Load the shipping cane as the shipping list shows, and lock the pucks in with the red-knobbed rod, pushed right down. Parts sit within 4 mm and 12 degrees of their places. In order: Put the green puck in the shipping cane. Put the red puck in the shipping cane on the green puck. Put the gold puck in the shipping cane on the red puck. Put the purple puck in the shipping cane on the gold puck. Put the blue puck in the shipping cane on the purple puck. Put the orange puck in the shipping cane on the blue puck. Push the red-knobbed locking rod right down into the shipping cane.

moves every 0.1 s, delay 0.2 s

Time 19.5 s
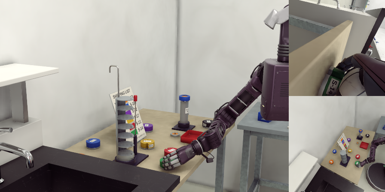C514 R527663615422548539455500411062t513502606i518576606m503577605r490574603l477573592e597634680

Rr499510499l498503499
Rr499509498
Rr499509498
Rr499509497
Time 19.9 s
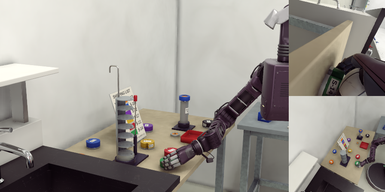C514 R527663615422548539455500411062t513502606i518576606m503577605r489583602l478574592e597634680

Rr499509497
Rt500518501r500508497l499503499
Rr500506498
hold
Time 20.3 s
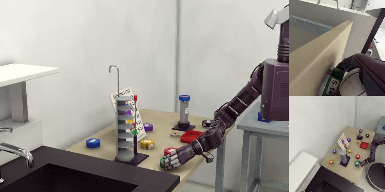C514 R527663615422548539455500411062t513502606i518576606m503577605r488594599l477575592e597634680

hold
R495491498r499506498l499506498
R488481497
R472473495l499506498
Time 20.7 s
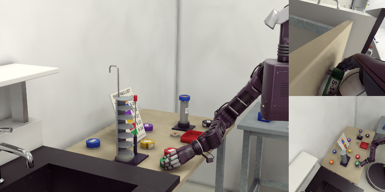C514 R527663615422548539455500411062t513502606i518576606m503577605r488601597l476576591e597634680

R459473493r500502499l498505497
R450475494500501500500l498505497
R451481495l498507496
R460487500
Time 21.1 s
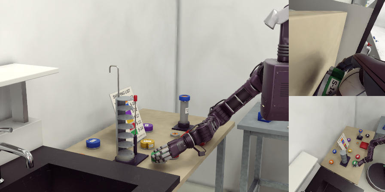C514 R518655614422548539455500411062t513502606i518576606m503577605r487607595l475582589e590630678

R471493504
R485496504
hold
R500499499
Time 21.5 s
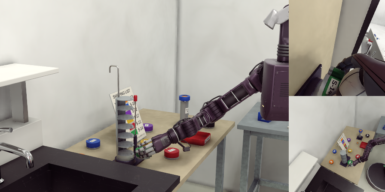C514 R501650614422549540454500411062t513502606i518576606m503577605r487607594l473589585e582624674

hold
hold
R495499503501499502500
R489499507502497503500
R482499511
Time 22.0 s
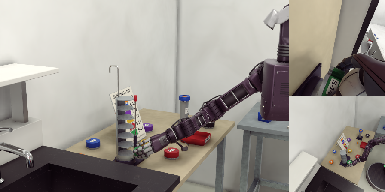C514 R500650615422549540455500411062t513502606i518576606m503577605r487607594l473589585e581623674

R480499511e492489502
R478499511e491488500
R479499510
R480499509
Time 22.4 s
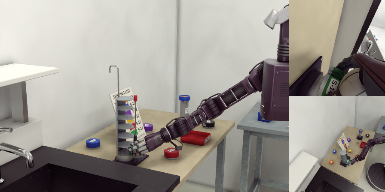C514 R495650618420546539457501410062t513502606i518576606m503577605r487607594l473589585e580621675

R483499508
R486499507
R489499505
R492499504
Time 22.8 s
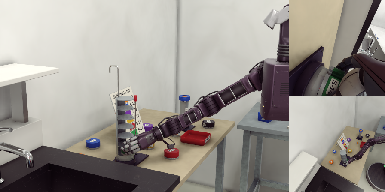C514 R486650622420546539457501410062t513502606i518576606m503577605r487607594l473589585e577617674

R494499503
hold
R499499500
hold
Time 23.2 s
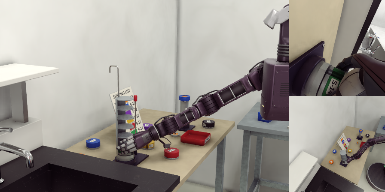C514 R483650624420546538457500410062t513502606i518576606m503577605r487607594l473589585e575616673

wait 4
R501498500
hold
hold
hold
Rt497494499i500505500m500507500l498508494
Rt496485496i500510499m500516499
Rt495477491i501517496m500517498l498507494
R501500499t497481493i501517495m500517497l498506494
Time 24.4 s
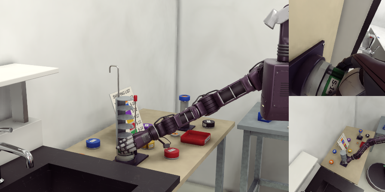C514 R482650624420546538457500410063t514502606i518577606m503578606r487607594l472590584e575616673

Rt499493497i501513495m500511498l498506494
Rt500501501i500508497m500507499l497506493
hold
Ri500502499
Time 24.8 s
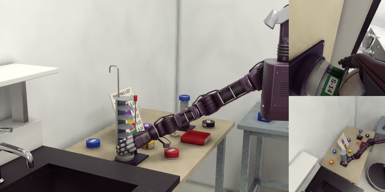C514 R482650625420546539457500410081t509481600i519597601m503600603r487607594l469601575e575616673

Rl500501499
Rt499500500
Rt500499500
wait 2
R510499495
R521499490
R534497488499498497500
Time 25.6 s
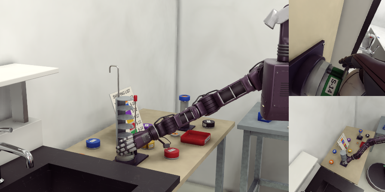C514 R482650624420546538457500410081t509483600i519599600m503601603r487607594l468604571e575616673

R542494492497494493500
R545487506494487484500e504473549
R545481520492480475500e499444563
R541479528493478472500
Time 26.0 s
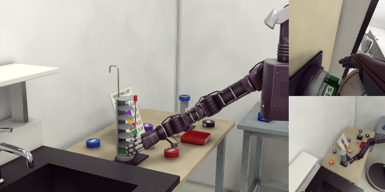C514 R493649621421550535460500409081t509483600i519599600m503601603r487607594l468604571e579618678

R535481525495481474500
R530484521497483477500
R526485520498485477500e499441519
R526486522499484476500e503459514
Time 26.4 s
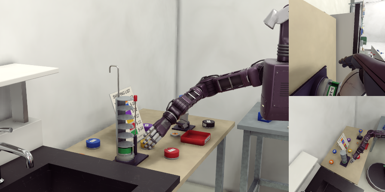C514 R509644628434574512484501401081t509483600i519599600m503601603r487607594l468604571e579597698

R528487523500483474500e505479510
R530490522501480472500e504495505
R530502521504477470500
R527513518506476470500
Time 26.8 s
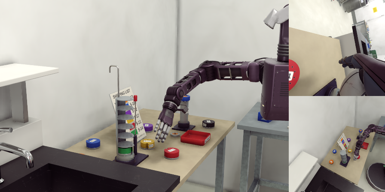C514 R520639636458591500505502400081t509483600i519599600m503601603r487607594l468604571e580581704

R518522511506481476500
R509523505504488484500
R503515501
hold
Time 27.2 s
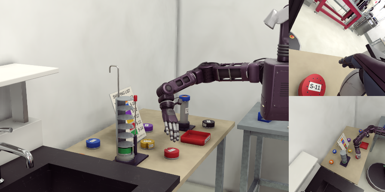C514 R531643643493600498534501406081t509483600i519599600m503601603r487607594l468604571e576584700

R501500499501500500500
R501500499
hold
hold
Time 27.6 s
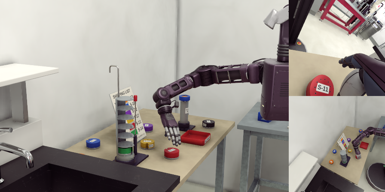C514 R532647644500600499538500407081t509483600i519599600m503601603r487607594l468604571e575586697

R501510499t503506503i499490504m500488502r502485507l504494507
R501520499l509484515
R501530499r502486506l508485513e497514492
R500531499r501493502
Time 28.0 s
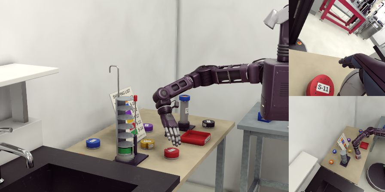C514 R532647644500600500538500407081t509483600i519599600m503601603r487607595l468604571e574587697

R501528499
R501522499
R501513500
hold
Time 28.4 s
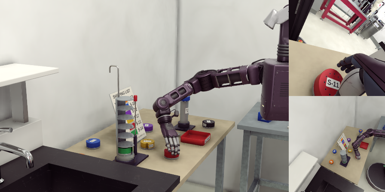C514 R532659644500600500538500407081t512489603i518589604m503590605r490590602l477586587e574592694

hold
hold
hold
hold
hold
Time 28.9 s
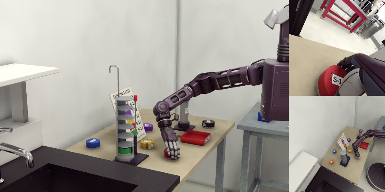C514 R532663644500600500538500407081t512489603i518589604m503590605r490590602l477586587e574594693

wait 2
Rt500516501i500483501m500487500r500487500l500490505
hold
Rt500515501i500485501m500488500r500488500l500489504
Rt500499500i500499500m500501500r500493500l500497501
Rt501506501i499496501m500501500
Rt501514501i499493501m500499500
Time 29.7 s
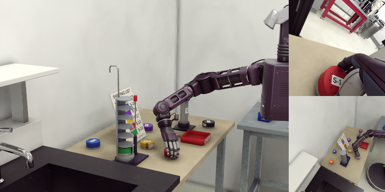C514 R532663644500600500538500407063t512501604i518576605m503577605r490577602l477575592e574594693

Rt501520500i499490500m500496500
Rt501518500i500490500
R500495497500503500500t501518499i500487500m500495500r500498500l499500500
R498485495500508500500
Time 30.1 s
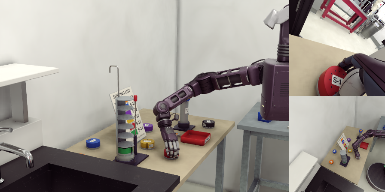C514 R532663644500600500538500407062t513502605i518576605m503578605r490573602l477573592e574594693

R494478491500519500500
R490476486500532500500t500517499r500497500l500501499e505482515
R487478482500542500500e504479514
R485481480500548500500e501473510
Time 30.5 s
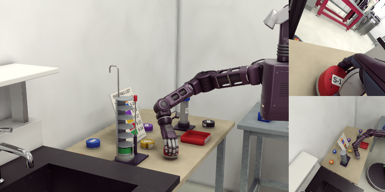C514 R531659642500600500528500404061t513503605i518576605m503577605r490573602l477572593e575592695

R486484480500546500500e497470503
R488487482500539501500e492463495
R491489485500532501500e487460487
R492491487499530500500e489465485
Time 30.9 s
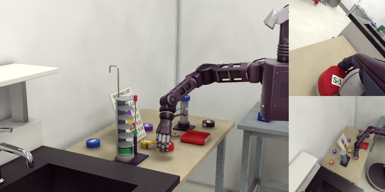C514 R526653637500600501478501402061t513503605i518576605m503577605r490572602l478570593e575583699

R492490486499531499500e493482489
R492491486499532500500
R489490485500534501500
R488491484500540501500
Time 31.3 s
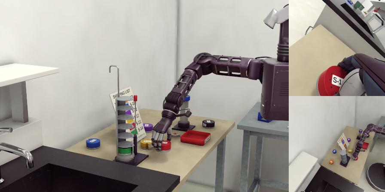C514 R522649631501600501436501423061t512503605i518576605m503577605r490572602l478570593e571571694

R487494482500546501500e487516475
R488503483500550501500e485520467
R490514486500550501500e484524459
R495529492500543500500e489529463
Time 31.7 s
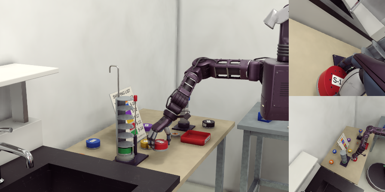C514 R517646625501600501407501463061t512503605i518576605m503577605r490572602l478571593e568576689

R498538496500534500500e494532468
R501537499500522500500e498529477
R501529500500512501500e500521485
R501516500
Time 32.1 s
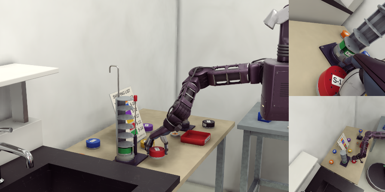C514 R514655622501600500402501518061t512503605i518576605m503577605r490572602l477571593e564586675

R501506500501501500500
R501500499
hold
R501500499500500500500
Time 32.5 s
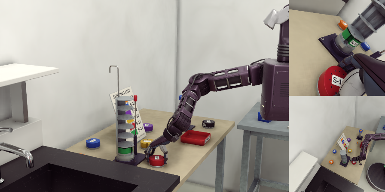C514 R514663622500600500404500529061t512503605i518576605m503577605r490572602l477571593e564592672

Rt500509500i500494500m500498500r500499500
R501500499500499500500t500501500i500500501m500500501r500500501l500499500
R501500499501498500500t500498500i500502500m500502500r500502500l500502499
R501500499502497500500t500496500i500504500m500504500r500505500l500505499
R500500499504494499500t500490499i500510499m500511499r500515499l499512496
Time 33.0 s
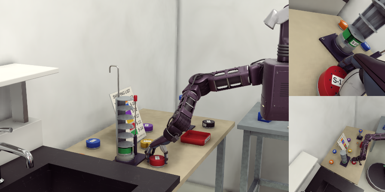C514 R514663622500600501404500528063t512501604i518577606m503578606r490572603l478570593e564592671

R500499499507487498500t500489498m500511499r500516500l499515494
R501499498512478498500t500492499i499507499m500508500l499511496
R502500497517468499500i499503499l500507497
R503500497521462502500l499505497
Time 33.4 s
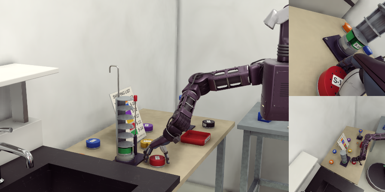C514 R514663622501600505402500520081t512493604i518586605m503587605r489585602l477579590e564591671

R504500498523459504500e499495501
R505501498522459507500e503503509
R505501499521458510500
R505501500520458513500
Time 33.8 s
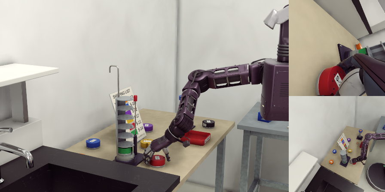C514 R515663622489594532405500469081t512489603i517586605m503590605r489590602l477585587e563587670

R506501500518459515500
R506502501516459517500e508504522
R506502502513459519500e512510528
R505502503510459521500
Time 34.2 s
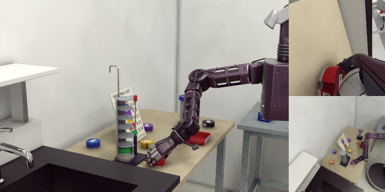C514 R515663622459582540430500428081t512489603i517586605m503590605r489590602l477585587e564587675

R504501503506459522500
R503501504504464520500
R503502503502472515500
R502502502501483510500
